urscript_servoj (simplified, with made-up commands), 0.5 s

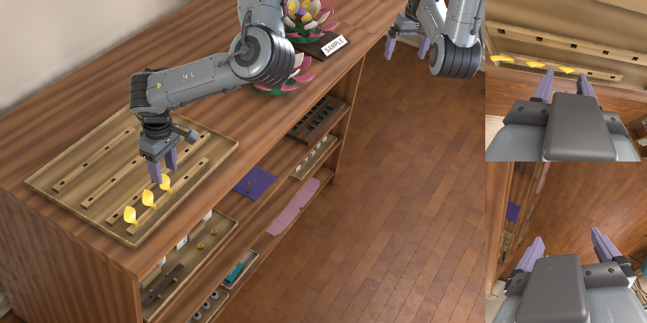R joints -26 -5 10 119 4 -93 -14, 273 -296 176, 0 0 -100, 0 -100 0, 94. L joints -55 -4 47 100 -56 -44 58, -76 428 83, -6 -7 -100, 76 -65 0, 47. Torso joints 674. Base. Camera -1084 437 1071, 71 -14 -69, -14 -99 6
right: servoj([-0.4577, -0.0798, 0.1672, 2.0799, 0.0680, -1.6159, -0.2530])
right: rq_move(0)
left: servoj([-0.9679, -0.0692, 0.8205, 1.7464, -0.9740, -0.7730, 1.0157])
left: rq_move(126)
set_torso([0.674])
set_base([0.000, 0.000, 0.0000])

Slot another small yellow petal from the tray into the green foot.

left: servoj([-0.9153, -0.0514, 0.7683, 1.6197, -0.8374, -0.7509, 0.9130])
set_base([0.000, 0.000, 0.0001])
